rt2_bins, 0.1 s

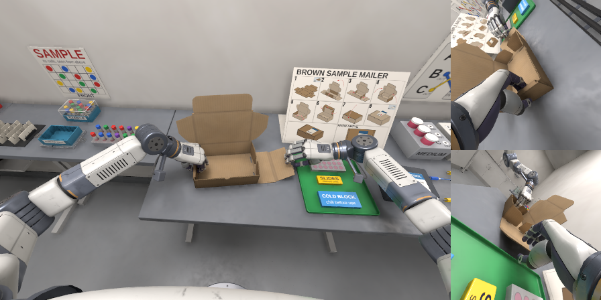R 562 -223 39, 17 52 -84, -5 85 52, 31, tips 15 24 125, 21 70 125, 4 70 125, -12 70 122, -28 73 109. L 511 138 38, 17 7 -98, -20 98 3, 4, tips 15 -39 123, 23 -57 123, 6 -58 122, -10 -43 56, -22 -42 51. Base. Head 3 50. Camera 125 5 619, 64 4 -77, 6 -100 0

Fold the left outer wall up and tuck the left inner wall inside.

0 129 132 128 128 128 129 171 128 128 128 128 128 128 128 128 128 128 128 128 128 128 128 128 128 128 128 128 128 255 128 128 128 128 128 128 128 128 128 128 128 128 128 128 128 128 128 128 128 128
